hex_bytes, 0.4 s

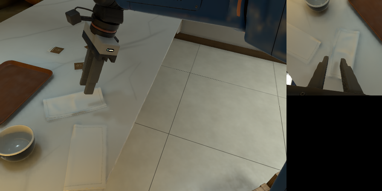R -129 428 503, -29 95 -15, -46 0 89, 31. Camera 1270, 5 67 74, 100 -8 0

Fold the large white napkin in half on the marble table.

6718D65A67EBADF7FAB9B
